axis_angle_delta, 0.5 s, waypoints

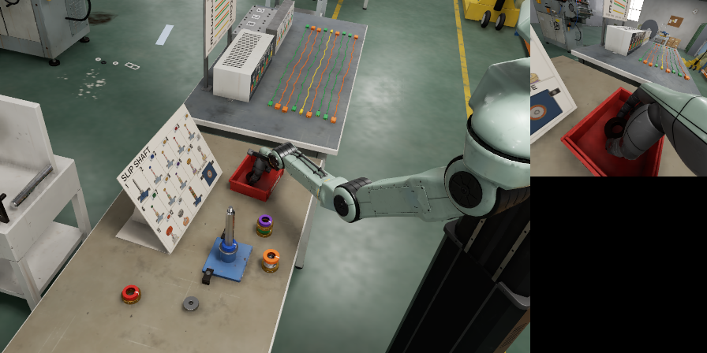R 149 -766 837, 32 -20 -93, -54 -84 -1, 30, tips 19 23 149, 20 89 150, 8 54 75, -14 52 68. Base. Camera 751 375 1967, -37 -65 -66, -90 43 8

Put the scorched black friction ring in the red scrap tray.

position: 0.0 0.0 -0.8; rotation: -0.85 0.35 -0.38 0.2; gripper: 1.4; thumb: 0.2 2.2 -0.4; index: 0.3 -2.3 -0.5; middle: 0.0 -0.1 0.1; ring: 0.0 0.0 0.0
base: 0.0 0.0 0.0
